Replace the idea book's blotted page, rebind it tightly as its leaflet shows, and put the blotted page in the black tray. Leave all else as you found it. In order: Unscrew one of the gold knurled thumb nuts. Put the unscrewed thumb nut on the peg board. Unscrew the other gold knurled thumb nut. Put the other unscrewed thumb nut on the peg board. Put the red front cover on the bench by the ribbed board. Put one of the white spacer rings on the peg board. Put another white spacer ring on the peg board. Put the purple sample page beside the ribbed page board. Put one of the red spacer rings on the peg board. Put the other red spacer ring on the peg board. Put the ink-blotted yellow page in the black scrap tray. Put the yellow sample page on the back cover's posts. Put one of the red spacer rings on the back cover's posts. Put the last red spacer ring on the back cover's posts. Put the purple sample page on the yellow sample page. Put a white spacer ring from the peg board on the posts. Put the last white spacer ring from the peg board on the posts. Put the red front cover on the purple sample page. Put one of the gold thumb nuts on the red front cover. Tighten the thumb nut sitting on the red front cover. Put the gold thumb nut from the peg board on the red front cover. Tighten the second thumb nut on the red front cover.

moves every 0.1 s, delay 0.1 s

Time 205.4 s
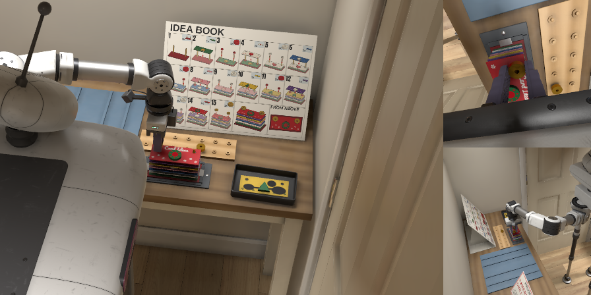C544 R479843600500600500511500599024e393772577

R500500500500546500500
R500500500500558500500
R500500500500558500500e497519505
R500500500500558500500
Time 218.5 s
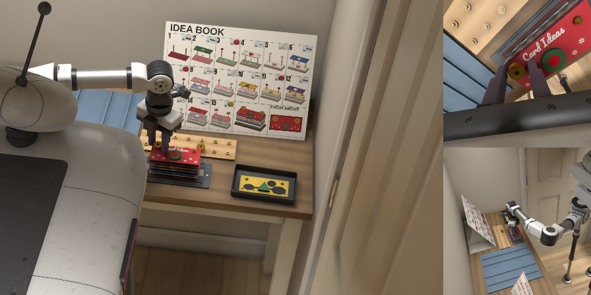C544 R479844600500600500588500452032e391786581

R500500500500441500500
R500500500500442500500
R500500500500442500500
R501499500500442500500e502489498
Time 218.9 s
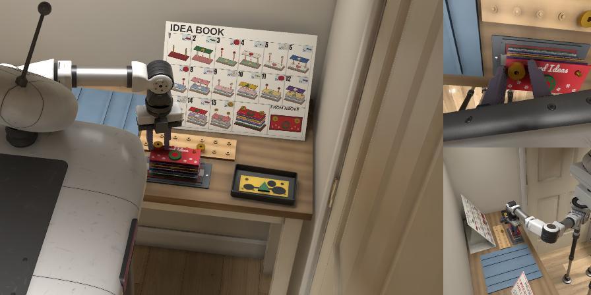C544 R479844600500600500595500532032e391782580

R500499500500442500500
R500500500500442500500
R500500500500445500500
R500500500500464500500
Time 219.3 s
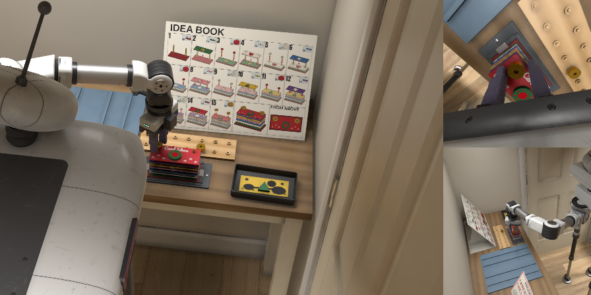C544 R479844600500600500542500591032e392776579

hold
R500500500
R500500500500500500475
hold
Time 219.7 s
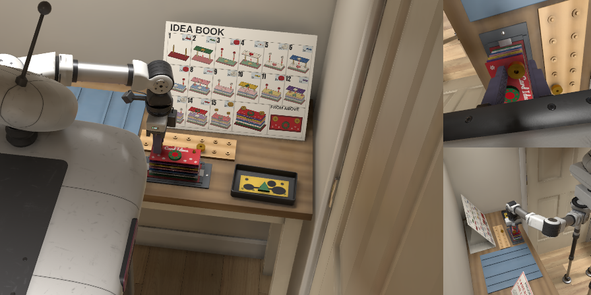C544 R479844600500600500511500599032e392774578

hold
hold
hold
hold
R500500500500522500500
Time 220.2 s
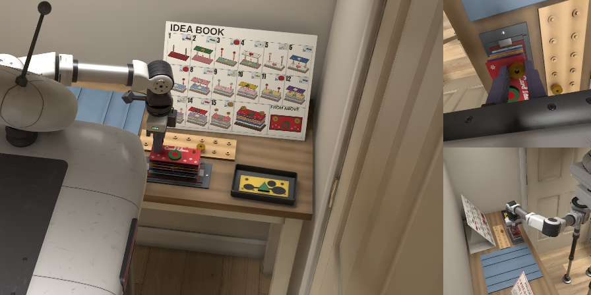C544 R479844600500600500511500599024e392774578

R500500500500543500500
R500500500500554500500
R500500500500554500500e499515504
R500500500500555500500
